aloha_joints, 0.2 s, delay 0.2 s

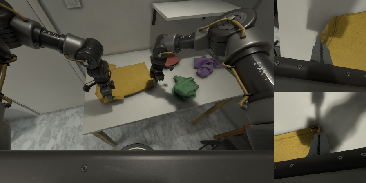R joints 101 8 -125 80 -59 17 56, 580 -126 34, -2 -1 -100, -96 -29 2, 3. L joints 108 22 -120 119 -60 7 111, 435 161 76, -7 -2 -100, 95 30 -7, 3. Torso joints 667. Base. Head 0 54. Camera 123 -1 572, 58 0 -81, 0 -100 0
[1.885, 0.379, -2.102, 2.078, -1.046, 0.129, 1.942, 0.03, 1.758, 0.137, -2.184, 1.389, -1.036, 0.302, 0.974, 0.03, 0.667, 0.000, 0.000, 0.000, 0.000, 0.951]

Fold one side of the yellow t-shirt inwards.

[1.930, 0.398, -2.103, 1.889, -1.082, 0.314, 1.756, 0.00, 1.768, 0.101, -2.194, 1.294, -1.055, 0.376, 0.925, 0.00, 0.667, 0.000, 0.000, 0.000, -0.001, 0.949]
